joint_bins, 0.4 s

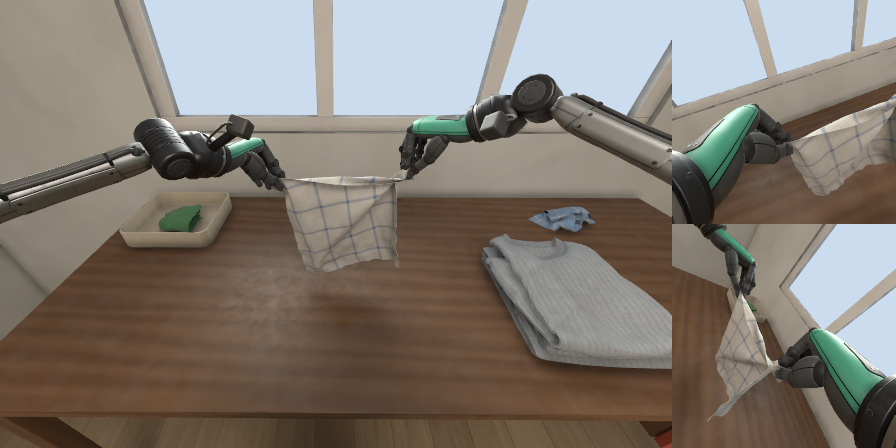R joints 90 49 -73 82 107 -50 -25, 619 -139 1133, 20 28 -94, 59 73 34, 0, tips 14 41 125, 21 51 126, 3 48 126, -13 47 122, -28 49 109. L joints 89 54 -81 101 60 -39 62, 620 115 1109, 27 -47 -84, -95 4 -32, 0, tips 14 -41 125, 22 -51 126, 4 -52 126, -13 -47 122, -28 -49 109. Torso joints 297. Base. Head 0 32. Camera 122 0 1368, 81 0 -59, 0 -100 0

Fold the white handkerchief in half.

128 115 131 101 153 102 79 0 128 128 128 128 128 128 128 128 128 128 128 128 128 128 128 140 120 124 135 99 99 131 0 128 128 128 128 128 128 128 128 128 128 128 128 128 128 128 128 128 128 128 128 128
